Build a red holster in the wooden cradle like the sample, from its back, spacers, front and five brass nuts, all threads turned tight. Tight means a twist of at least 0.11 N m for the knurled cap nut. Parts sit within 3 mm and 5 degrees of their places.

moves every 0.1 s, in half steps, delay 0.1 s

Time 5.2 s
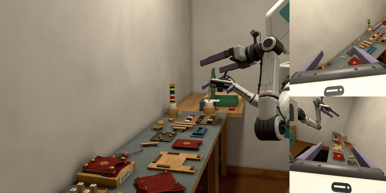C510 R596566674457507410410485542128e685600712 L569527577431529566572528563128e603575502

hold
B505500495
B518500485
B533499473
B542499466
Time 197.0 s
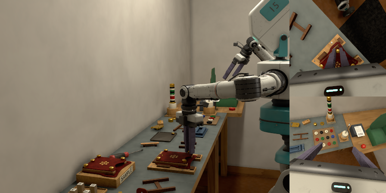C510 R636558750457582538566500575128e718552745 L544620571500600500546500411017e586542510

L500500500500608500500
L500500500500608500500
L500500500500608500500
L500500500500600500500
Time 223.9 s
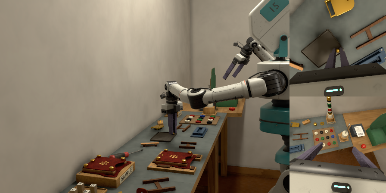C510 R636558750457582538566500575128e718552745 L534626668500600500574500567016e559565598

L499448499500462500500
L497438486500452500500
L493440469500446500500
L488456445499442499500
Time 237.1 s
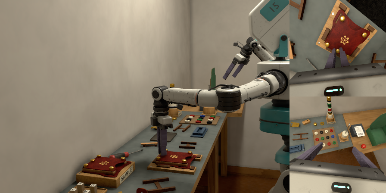C510 R636558750457582538566500575128e718552745 L514620568500600500525500403017e573553521

L500500500500608500500
L500500500500600500500
L500500500500562500500
hold
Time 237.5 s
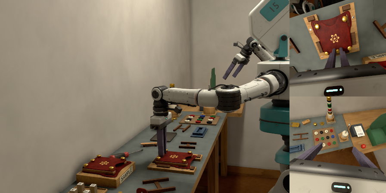C510 R636558750457582538566500575128e718552745 L514620568500600500451500413017e573553522

hold
hold
L500500500500502500510
L500500500500496500500
L500500500500456500500
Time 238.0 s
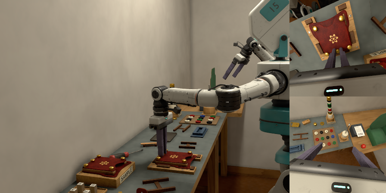C510 R636558750457582538566500575128e718552745 L514620568500600500448500415017e573553522

L500500500500414500500
L500500500500396500500
L500500500500392500500
L500500500500390500500
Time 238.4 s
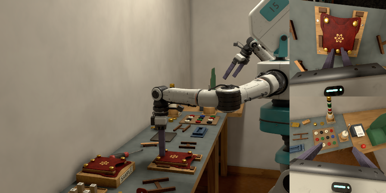C510 R636558750457582538566500575128e718552745 L514620568500600500499500400027e573553521

L500500500500390500500
L500500500500392500500
L500500500500392500500
L500500500500392500500
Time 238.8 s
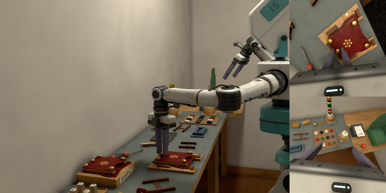C510 R636558750457582538566500575128e718552745 L514620568500600500574500433027e573553521

L500500500500392500500
L500500500500392500500
L500500500500392500500
L500500500500392500500
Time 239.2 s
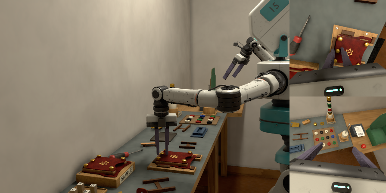C510 R636558750457582538566500575128e718552745 L514620568500600499600500510027e573553522

L500500500500392500500
L500500500500392500500
L500500500500392500500
L500500500500390500500
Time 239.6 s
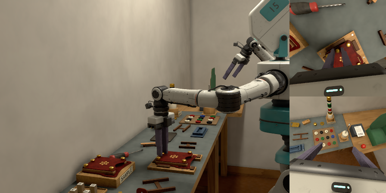C510 R636558750457582538566500575128e718552745 L514620568500600499560500580027e572554522

L500500500500390500500e500492497
L500500500500392500500
L500500500501392501500
L500502500500392500500
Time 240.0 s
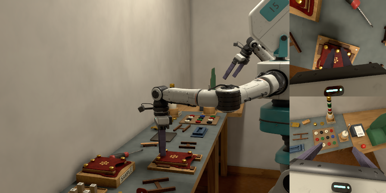C510 R636558750457582538566500575128e718552745 L514620568500600500480500598027e572553522

L500500500500392500500
L500500500500392500500
L500500500500392500500
L500500500500392500500
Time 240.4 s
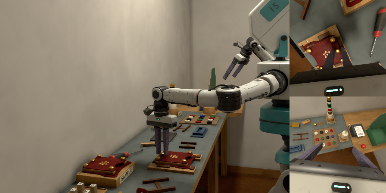C510 R636558750457582538566500575128e718552745 L514620568499600500414500551027e573553521

L500500500500392500500
L500500500501392499500
L500500500501398499500
L500500500500438500500
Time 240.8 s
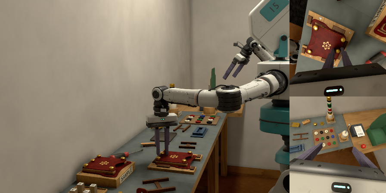C510 R636558750457582538566500575128e718552745 L514620568500600500404500471027e573553521

L500500500500480500500
hold
hold
L500500500500502500480
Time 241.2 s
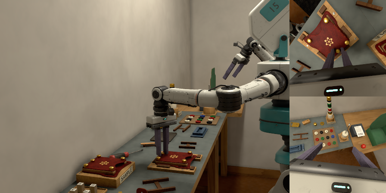C510 R636558750457582538566500575128e718552745 L514620568500600500416500445027e573553521

L500500500500510500500
L500500500500548500500
L500500500500588500500
L501500501500604500500
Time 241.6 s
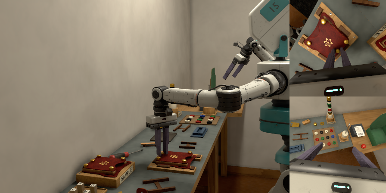C510 R636558750457582538566500575128e718552745 L514620568500600500408500460017e573553521

L501500501499608501500
L500500500499608501500
L501500501500608500500
L501500501500608500500
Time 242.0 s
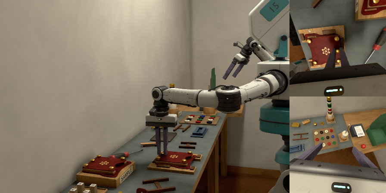C510 R636558750457582538566500575128e718552745 L514620568500600500408500539017e573554522

L501500501500608500500
L501500501500608500500
L503500500500608500500
L501500499500608500500
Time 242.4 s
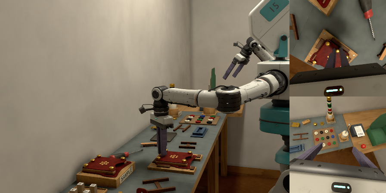C510 R636558750457582538566500575128e718552745 L514620568500600500467500594017e573554522

L501500499500608500500e499492499
L501500499500608500500
L501500499500608500500
L501500501500608500500
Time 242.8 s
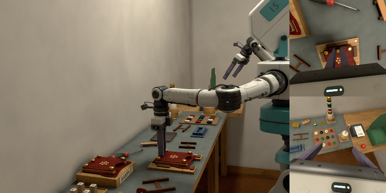C510 R636558750457582538566500575128e718552745 L514620568500600500548500588017e573553521

L500500500500608500500
L500500500500608500500
L501500499499608501500
L500500500499608501500
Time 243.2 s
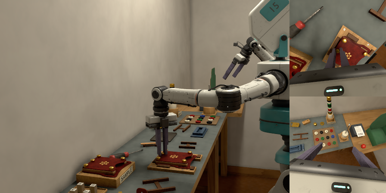C510 R636558750457582538566500575128e718552745 L514620568500600500597500524017e573553522

L500500500500608500500
L500500500500608500500
L500500500500608500500
L500500500500608500500
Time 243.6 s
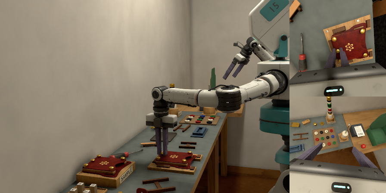C510 R636558750457582538566500575128e718552745 L514620568500600500583500444017e573553522

L500500500499608501500
L500500500499608501500
L500500500500608500500
L500500500500608500500
